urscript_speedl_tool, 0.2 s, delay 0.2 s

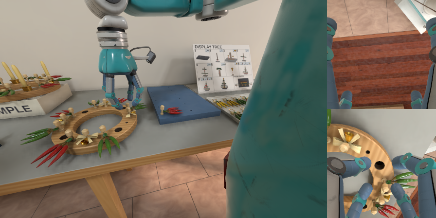R -106 125 275, 1 100 -1, -22 0 -97, 40, tips 0 -26 123, 27 0 123, 0 27 123, -27 0 123. L -390 -101 -230, 0 100 0, 60 0 80, 126, tips 0 73 123, 73 0 123, 0 -73 123, -73 0 123. Base. Head -53 29. Camera 237, 0 48 88, 100 0 0

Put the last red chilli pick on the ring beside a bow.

speedl(in_tool([0.019, -0.068, 0.002, 0.01, 0.02, 1.66]), a=5) # right
rq_move(175) # right
set_thumb([0.000, 0.000, 0.000]) # right
set_index([0.000, 0.000, 0.000]) # right
set_middle([0.000, 0.000, 0.000]) # right
set_ring([0.000, 0.000, 0.000]) # right
speedl(in_tool([0.000, 0.000, 0.000, 0.00, 0.00, 0.00]), a=5) # left
rq_move(0) # left
set_thumb([0.000, 0.000, 0.000]) # left
set_index([0.000, 0.000, 0.000]) # left
set_middle([0.000, 0.000, 0.000]) # left
set_ring([0.000, 0.000, 0.000]) # left
set_base([0.000, 0.000, 0.00])
set_head([0.00, 0.00])
